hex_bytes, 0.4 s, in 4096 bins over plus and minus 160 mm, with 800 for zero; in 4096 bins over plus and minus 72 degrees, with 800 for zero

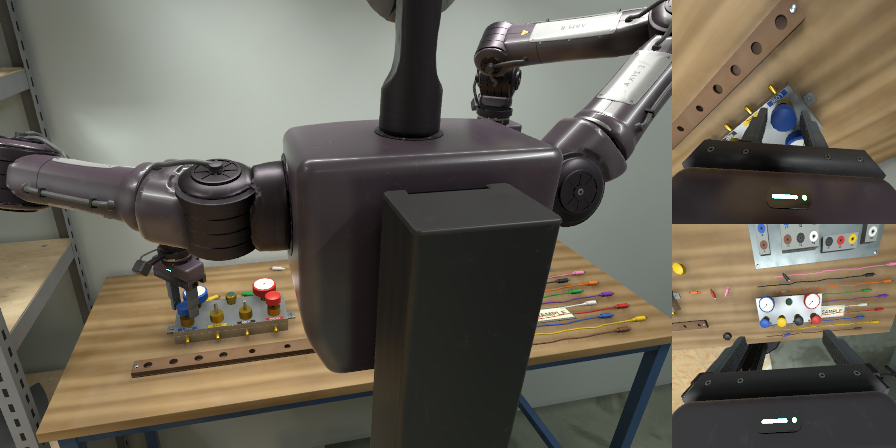R 323 329 944, 0 100 0, 98 0 20, 110. L -327 593 836, 1 100 0, -84 0 54, 46. Base. Camera 673, 0 42 91, 100 -1 0

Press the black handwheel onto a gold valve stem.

8008008008008008000007D178A64780280181D8A9800800800
